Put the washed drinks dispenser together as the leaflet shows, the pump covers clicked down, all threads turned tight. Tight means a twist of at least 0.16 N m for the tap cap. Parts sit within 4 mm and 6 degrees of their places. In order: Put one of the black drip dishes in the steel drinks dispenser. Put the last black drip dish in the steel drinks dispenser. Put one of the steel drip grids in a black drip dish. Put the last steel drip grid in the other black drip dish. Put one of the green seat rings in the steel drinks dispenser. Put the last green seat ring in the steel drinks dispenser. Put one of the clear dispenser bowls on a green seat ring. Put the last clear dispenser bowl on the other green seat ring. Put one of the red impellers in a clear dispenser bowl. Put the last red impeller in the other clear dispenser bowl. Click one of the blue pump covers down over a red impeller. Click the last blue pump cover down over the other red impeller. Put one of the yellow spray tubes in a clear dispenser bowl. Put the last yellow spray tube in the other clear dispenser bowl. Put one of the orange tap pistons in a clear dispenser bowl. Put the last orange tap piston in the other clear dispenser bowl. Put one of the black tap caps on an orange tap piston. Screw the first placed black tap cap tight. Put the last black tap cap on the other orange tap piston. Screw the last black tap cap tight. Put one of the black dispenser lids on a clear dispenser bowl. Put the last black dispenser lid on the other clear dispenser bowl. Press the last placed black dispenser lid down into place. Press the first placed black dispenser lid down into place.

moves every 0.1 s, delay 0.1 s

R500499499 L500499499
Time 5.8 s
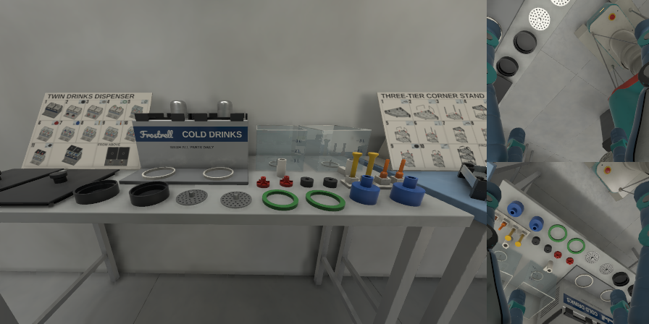C517 R568438285500600500401500513126t500427623i572500623m500572623r428500623e611411234 L484440321500600499599500488126t500573623i573500623m500427623r427500623e432406274 E507517

R500497499 L500497499
R499492498e505502509 L500492498e496499506
R499487498e508501514 L500486498e493496510
R500482499e508495513 L499482499e493491510
R500477499e505490511 L499478499e496488509
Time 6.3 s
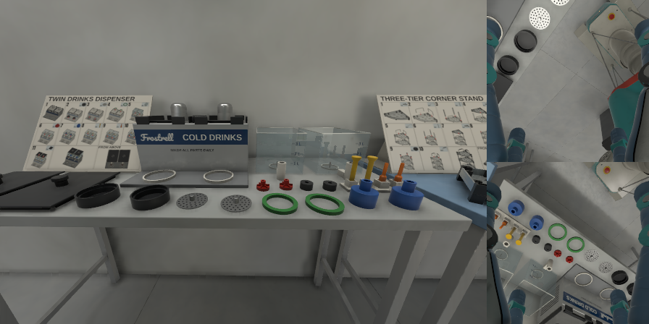C517 R568438285500600500401500513126t500427623i572500623m500572623r428500623e613415237 L484440320500600499599500488126t500573623i573500623m500427623r427500623e431409276 E507517

R500473498e503488511 L500473499e499486507
R500473499e502487510 L500472499e501485506
R500475500e500484507 L500474499e501485505
R499477499e500482503 L500477499e500484504
R499478499e500480500 L500478499e499483503
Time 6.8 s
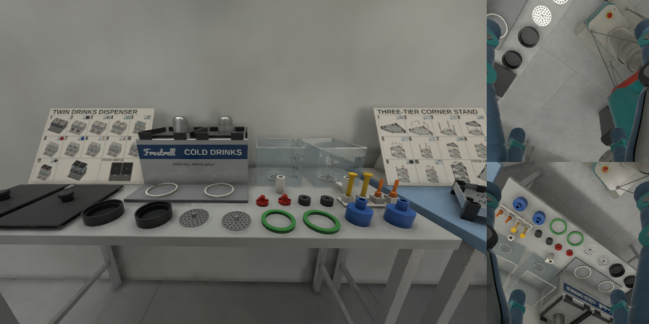C517 R568436285500600500401500513126t500427623i572500623m500572623r428500623e614420242 L484439321500600499599500488126t500573623i573500623m500427623r427500623e430413280 E507517

R500477499501500500500e500479499 L500477499e499483503
R500477499e499479499 L500477499e500483503
R500477499e499479499 L500477500e500483503
R500477500e499478499 L500477500e500483503
R500477500e499478499 L500477499e500482503
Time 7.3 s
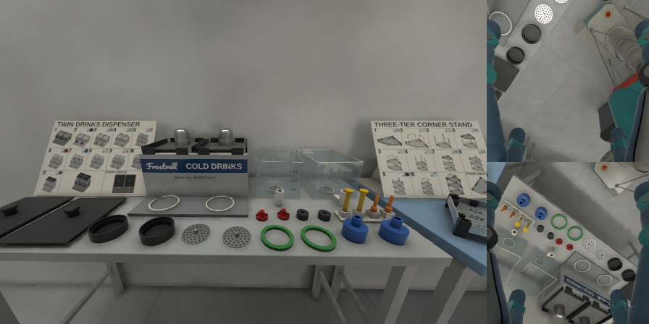C517 R568437285500600500401500513126t500427623i572500623m500572623r428500623e614421242 L484439321500600499599500488126t500573623i573500623m500427623r427500623e431416282 E507517

R500479499e499479500 L500479499e499483502
R500479499e500480500 L500479499e499483503
R500478499e499479500 L500478499e500483503
R500478499e499479499 L500478500e500483503
R499478499e499479500 L500478500e500483503
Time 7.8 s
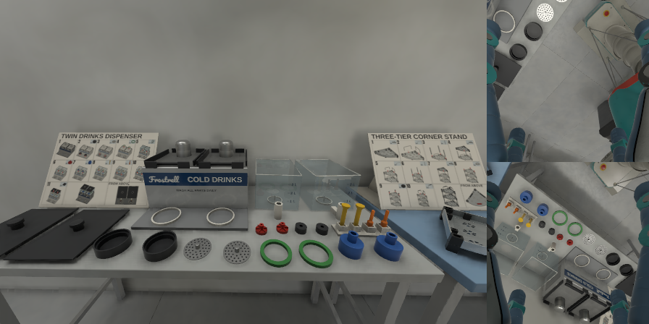C517 R568437285500600500401500513126t500427623i572500623m500572623r428500623e614421242 L484440321500600499599500488126t500573623i573500623m500427623r427500623e431418284 E507517

R499478499e499479500 L500478499e500484504
R500479500e499479500 L500479499e499485505
R500484500e501481499 L500483499e497486506
R500489499e502486499 L500489500e496491506
R500494499499500500500 Le498498504
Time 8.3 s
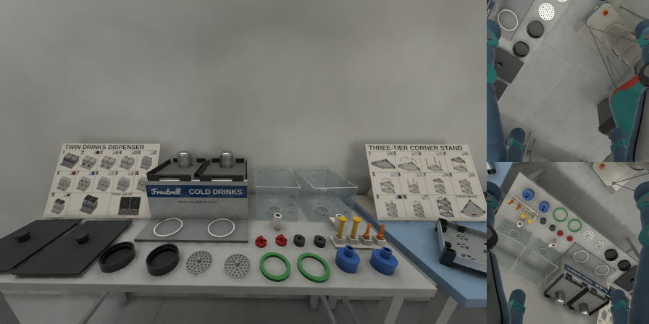C517 R568439286500600500401500513126t500427623i572500623m500572623r428500623e614422242 L484441321500600499599500488126t500573623i573500623m500427623r427500623e431421286 E507517

hold
hold
hold
hold
hold
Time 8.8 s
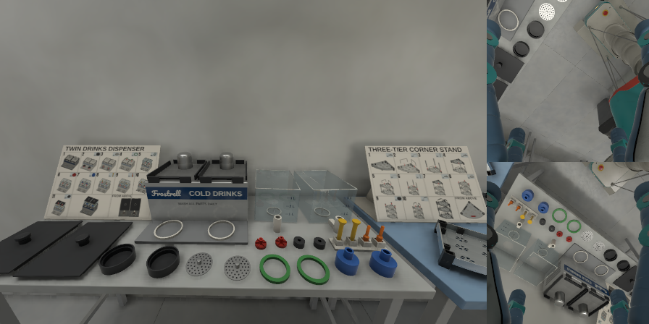C517 R568439286500600499401500513126t500427623i572500623m500572623r428500623e614421242 L484442322500600499599500488126t500573623i573500623m500427623r427500623e430422287 E507517

B500500505
B500500515
B500500529
L498498498 B500501541
L498498498 B500502551
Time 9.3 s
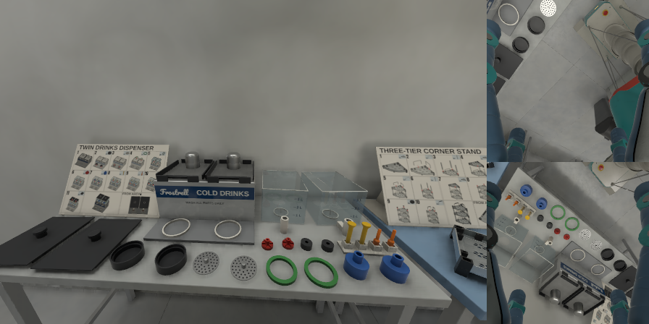C517 R568439286500600499401500513126t500427623i572500623m500572623r428500623e614421240 L484442322500600499599500488126t500573623i573500623m500427623r427500623e431422288 E507517

R499499501 B500504559
L499499501 B500505568
B500507573
B500509576
B500512576
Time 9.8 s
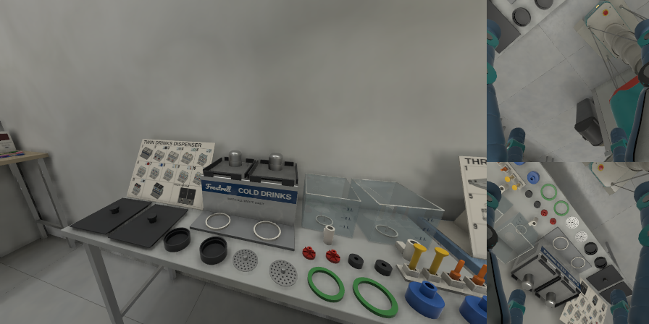C517 R567439286500600499401500513126t500427623i572500623m500572623r428500623e614421243 L483442321500600499599500488126t500573623i573500623m500427623r427500623e430422287 E507517

B500514576
B501517574
B501519571
R499499500 B502521562
B503523558
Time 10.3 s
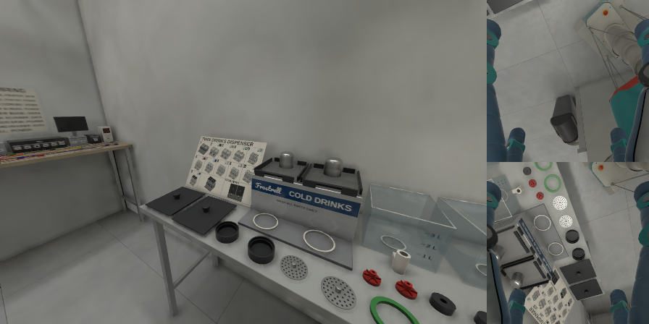C517 R567439286500600499401500513126t500427623i572500623m500572623r428500623e614421240 L483442322500600499599500488126t500573623i573500623m500427623r427500623e432422289 E507517

B504525546
B504527532
B503528520
R502498498 B503529508
B506529504
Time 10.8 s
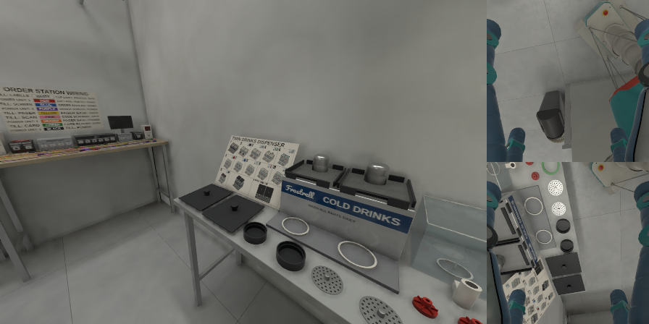C517 R567440286500600499401500513126t500427623i572500623m500572623r428500623e613421242 L484442322500600499599500488126t500573623i573500623m500427623r427500623e430422287 E507517

B515530501
L499499502 B527530489
R501501505500500500500 L502501506 B538529482
B548528480
B556527480
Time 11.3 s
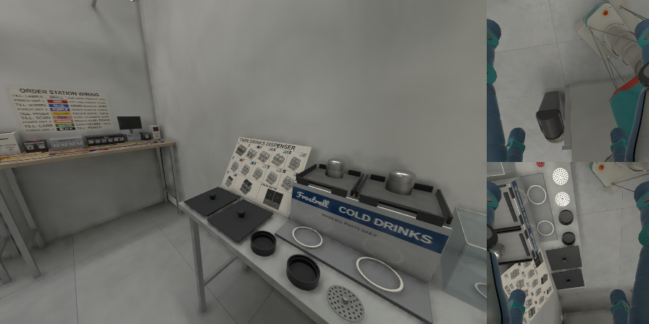C517 R568440286500600500401500513126t500427623i572500623m500572623r428500623e614421242 L484442322500600499599500488126t500573623i573500623m500427623r427500623e430422287 E507517

B561526479
B565525478
B567524478
B565523479
B560522479
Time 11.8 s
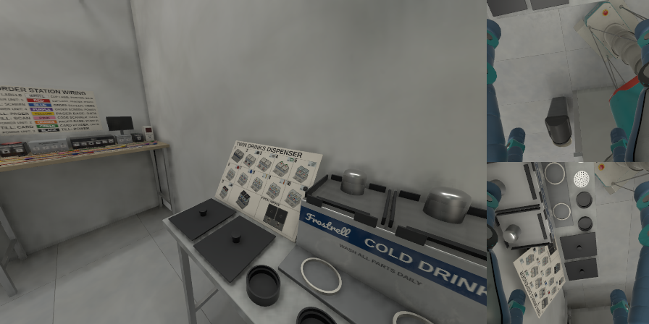C517 R568439286500600500401500513126t500427623i572500623m500572623r428500623e613421238 L484442322500600499599500488126t500573623i573500623m500427623r427500623e430422284 E507517

B553521478
B544521477
B532520477
L500498497 B520520477
B509520472
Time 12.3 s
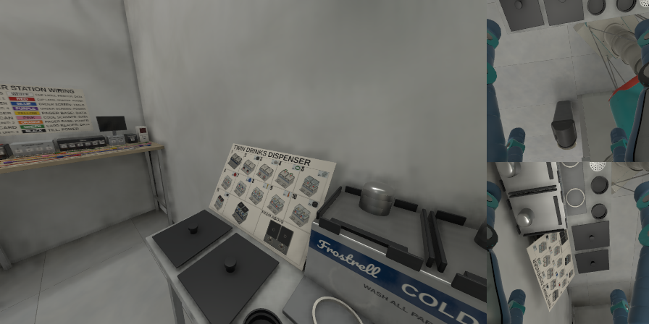C517 R568439286500600499401500513126t500427623i572500623m500572623r428500623e614421240 L484442321500600499599500488126t500573623i573500623m500427623r427500623e430421285 E507517

B504520460
B502518461
B502517454
B502516452
R501499500 L501499500 B501515461
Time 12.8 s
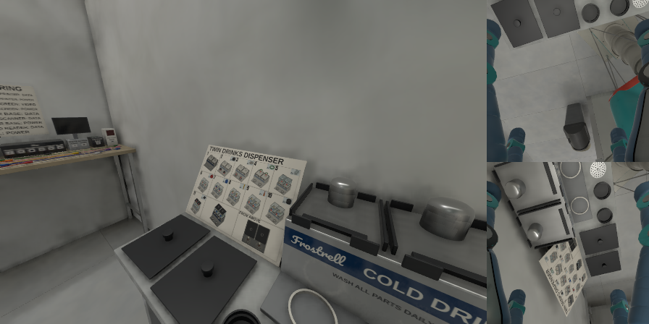C517 R568439286500600500401500513126t500427623i572500623m500572623r428500623e613421244 L484442322500600499599500488126t500573623i573500623m500427623r427500623e429422286 E507517

B501513480
R499498498 L499498498
hold
hold
hold
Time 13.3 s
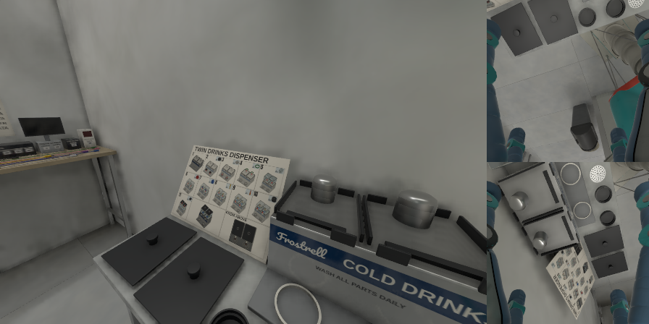C517 R568439286500600500401500513126t500427623i572500623m500572623r428500623e614421242 L484442322500600499599500488126t500573623i573500623m500427623r427500623e431422287 E507517

hold
hold
hold
hold
hold
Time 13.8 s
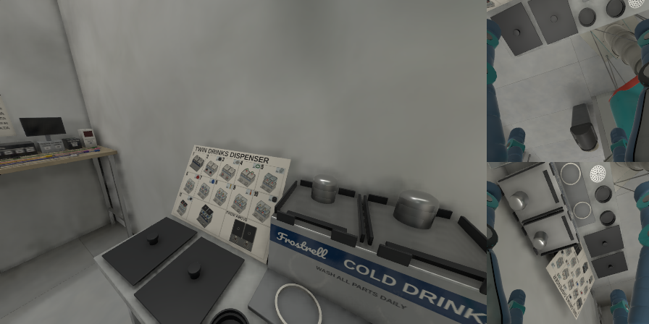C517 R568439286500600500401500513126t500427623i572500623m500572623r428500623e614421242 L484442322500600499599500488126t500573623i573500623m500427623r427500623e431422287 E507517

B500500500
E487508
E460526
E425548
E394567
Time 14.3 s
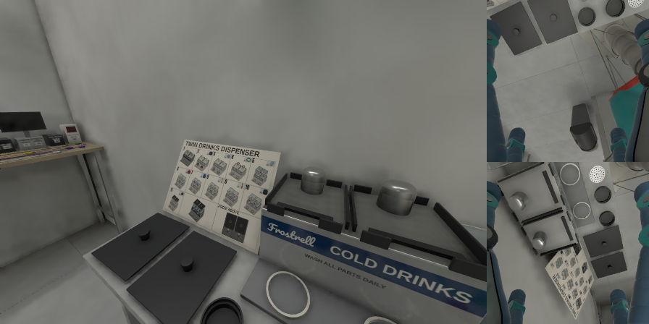C520 R562438291500600500400500505126t500427623i572500623m500572623r428500623e612420252 L476440320500600500600500497126t500573623i573500623m500427623r427500623e426420281 E502520

E376578
E374580
E388571
E417553
hold
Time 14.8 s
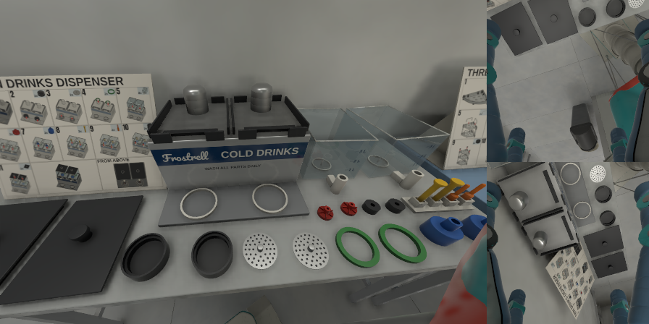C542 R514430319500600500416500446126t500427623i572500623m500572623r428500623e578412316 L427432292500600499583500555126t500573623i573500623m500427623r427500623e409412231 E467543

R501499499
hold
hold
hold
hold
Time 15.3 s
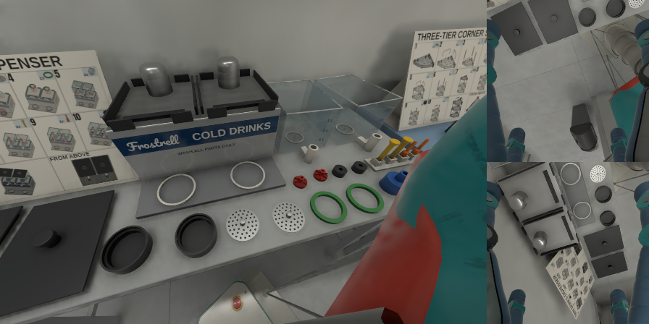C547 R504429321500600500423500437126t500427623i572500623m500572623r428500623e568410325 L421431284500600499576500564126t500573623i573500623m500427623r427500623e410411221 E460547

hold
L500489498t500493500i493500500m500507500r507500500e509491497
L497478494t500488500i488500500m500512500r512500500e517482492
L490472483t500489500i489500500m500511500r511500500e515477482
L482474471t500491500i489500500m500511500r511500500e507478472
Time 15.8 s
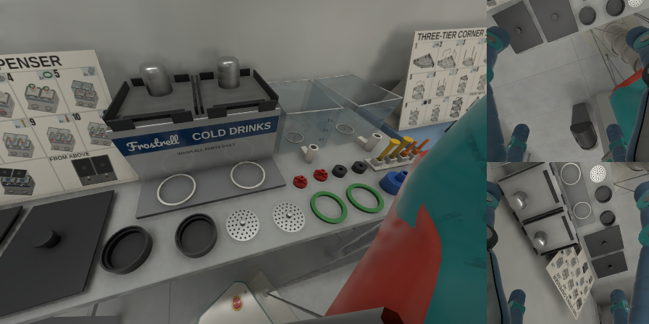C547 R504429321500600500423500437126t500427623i572500623m500572623r428500623e568410325 L419426282500600499576500564113t500564623i563500624m500437624r437500624e413407220 E460547

L474481461t500494500i489500500m500511500r511500500e492485463
L470491457t500495500i489500500m500511500r511500500e483492457
L470500457t500495500i489500500m500511500r511500500e482494454
L472508461t500494500i489500500m500511500r511500500e482499457
L475517467t500492500i489500500m500511500r511500500
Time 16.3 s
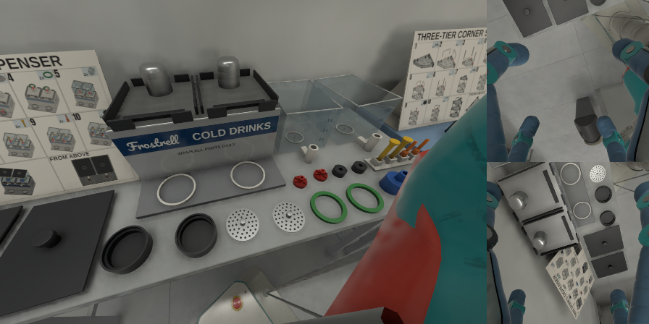C547 R504429321500600500423500437126t500427623i572500623m500572623r428500623e568411325 L405421262501600500576500565088t500554624i548500624m500452624r452500624e410400200 E460547

L477526473t500492500i488500500m500512500r512500500
L478536479t500491500i488500500m500512500r512500500
L480544484t500492500i495500500m500505500r505500500
L483549488t500489500i494500500m500506500r506500500e481518477
L486550492t500488500e485517482
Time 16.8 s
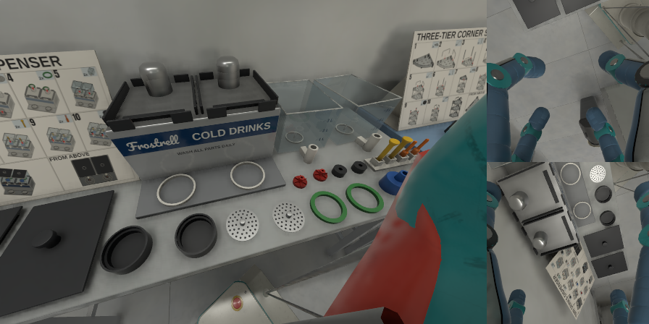C547 R504429321500600500423500437126t500427623i572500623m500572623r428500623e568410325 L393440250501600499576500564061t500541624i534500624m500466624r466500624e398407182 E460547

L488552496t500491498i485500496m500515496r515500496e486517487
L489552498t500497499i498500499m500502499r502500499e484519492
L490553500t500498500i501500500m500499500r499500500
L491553502501500501500
L492552503
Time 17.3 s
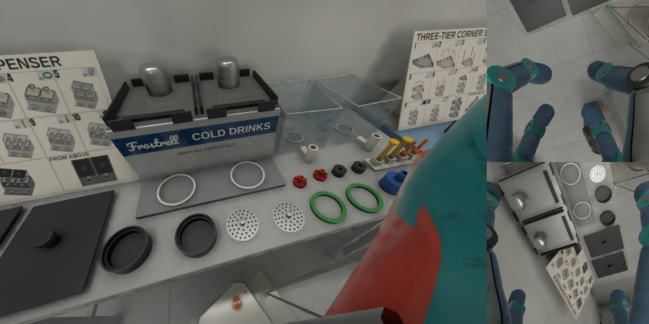C547 R504429321500600500423500436126t500427623i572500623m500572623r428500623e568410325 L387469248500600499576500564045t500530623i528500623m500472623r472500623e389416176 E460547

L493552502
L493553500e491515505
L494553499e491515505
R500498499 L495552496e491516505
L495552492e491517503
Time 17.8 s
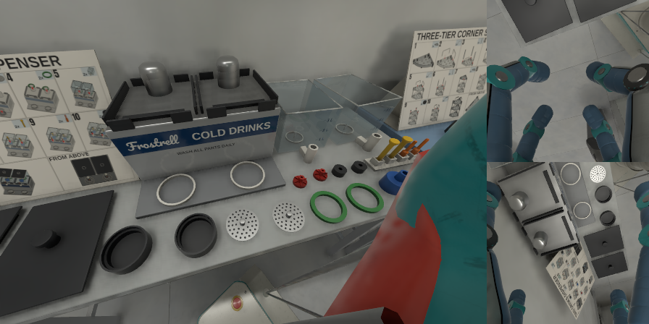C547 R504429321500600500423500437126t500427623i572500623m500572623r428500623e567411325 L383498249500600500577500564045t500530623i529500623m500471623r471500623e383425178 E460547

L495552488e491518500
L496550483e491518497
L497546476e492517490
L499541469e494516484
L502532463
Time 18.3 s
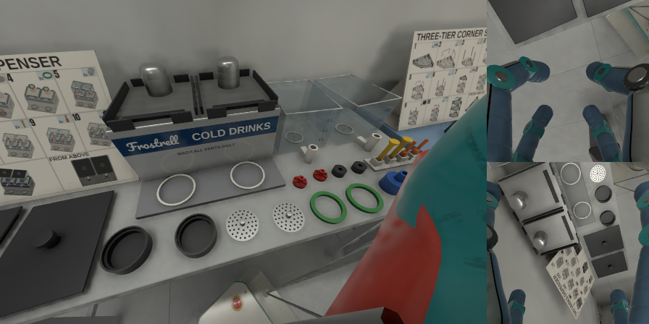C547 R504429321500600500423500436126t500427623i572500623m500572623r428500623e567410325 L381525239500600500577500564045t500530623i529500623m500471623r471500623e379435178 E460547

R501499499 L504523457
L505516452e503516453
L506513447e508517446
L505511447
L506511452
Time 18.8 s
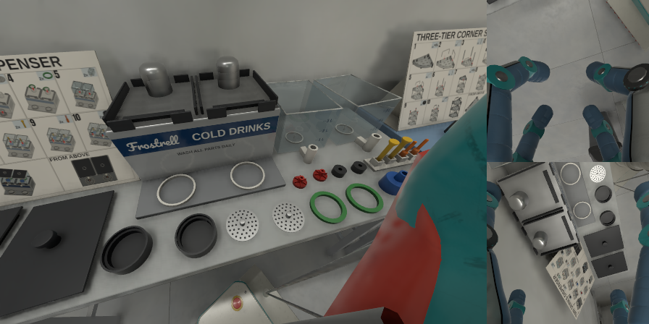C547 R504429321500600500423500437126t500427623i572500623m500572623r428500623e567411325 L383537215500600500577500564045t500530623i529500623m500471623r471500623e380443157 E460547

L505509463
L503507474
L501504487
L501500496
hold
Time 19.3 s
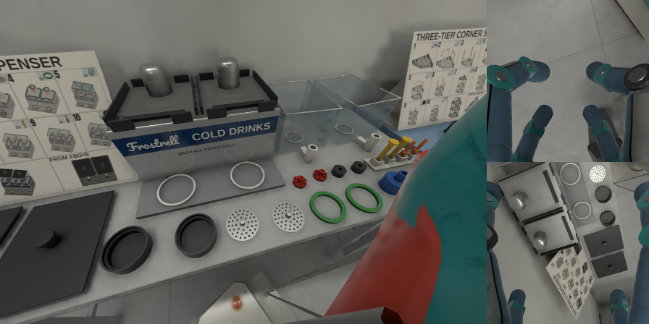C547 R504429321500600500423500437126t500427623i572500623m500572623r428500623e567411325 L385541200500600500577500564045t500530623i529500623m500471623r471500623e386446141 E460547

hold
hold
hold
hold
L500498499
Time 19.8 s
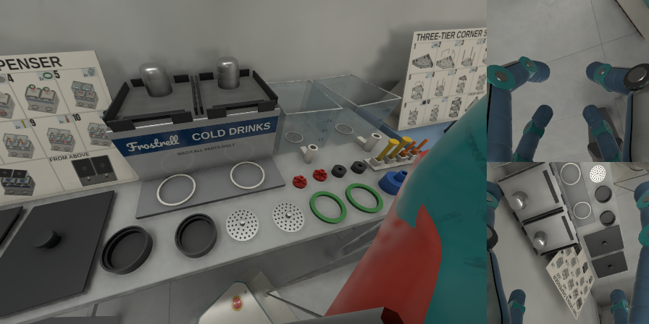C547 R504429321500600500423500437126t500427623i572500623m500572623r428500623e567411325 L385541200500600500577500564045t500530623i529500623m500471623r471500623e386446141 E460547

hold
hold
hold
hold
R498501500
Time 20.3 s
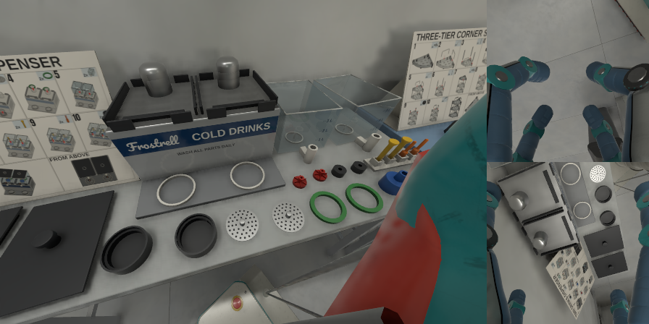C547 R504429321500600500423500437126t500427623i572500623m500572623r428500623e567411325 L385541200500600500577500564045t500530623i529500623m500471623r471500623e386446141 E460547

R492506502501500499500
R483515504503501497500
R473524506504501495500e473506507
R465533507505501494500e465510510
R459543506506500494500e459514511
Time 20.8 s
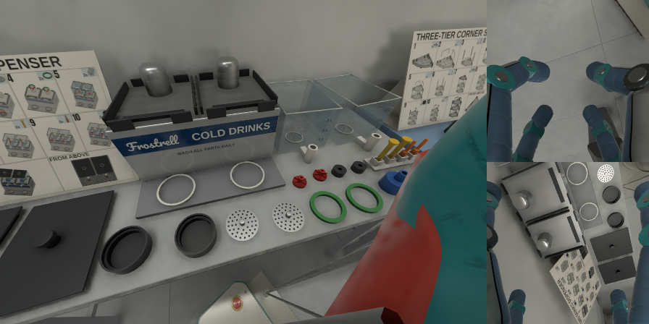C547 R495437323506600504422507438126t500427623i572500623m500572623r428500623e561411327 L385540200500600500577500564045t500530623i529500623m500471623r471500623e386446141 E460547

R455553503507498495500e455519511
R453563499507496495500e450527510
R452570494506495495500e446534508
R453577486505493497500e446542507
R456580477504491499500e449548504
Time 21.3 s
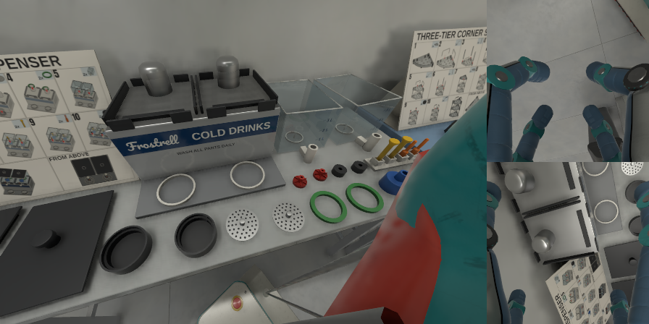C547 R470470323516597516427523435126t500427623i572500623m500572623r428500623e535424332 L385540200500600500577500564045t500530623i529500623m500471623r471500623e387446140 E460547

R461581468502490501500e452553499
R465580458499490502500e456556494
R471575451497489503500e462556490
R477567447496490505500e468556487
R482557445494491506500e474552484
